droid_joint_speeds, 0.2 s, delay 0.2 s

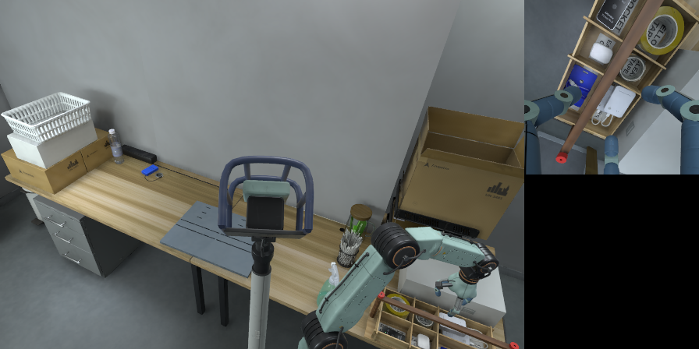R joints 74 21 91 11 65 -57, 143 -484 255, 0 0 -100, 93 -36 0, 77, tips 0 -47 146, 40 23 147, -41 23 147. Torso joints 199. Base. Camera -594 204 1329, 80 2 -60, 6 -100 4

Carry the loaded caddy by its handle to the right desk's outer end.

done
